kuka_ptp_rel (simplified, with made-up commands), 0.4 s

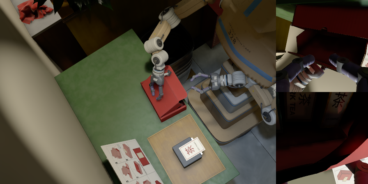R joints 54 20 -46 80 -67 -37 24, 531 -99 978, 44 40 -81, -13 92 38, 24, tips 0 -20 146, 0 20 147. L joints 17 13 -97 112 65 -31 -73, 327 -41 989, 81 -53 -26, 47 84 -27, 24, tips 0 20 146, 0 -20 147. Torso joints 602. Base. Camera 697 426 2549, -6 -35 -93, -85 51 -14

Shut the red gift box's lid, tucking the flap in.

R: PTP_REL {A1 -0.03, A2 0.02, A3 0.01, A4 0.16, A5 -0.06, A6 -0.07, A7 0.12}
R: GRIP(26.9)
R: SET_thumb({thumb_x 0.0, thumb_y -0.5, thumb_z 1.2})
L: PTP_REL {A1 10.69, A2 -7.95, A3 9.13, A4 1.21, A5 -13.60, A6 -24.18, A7 2.14}
L: GRIP(23.7)
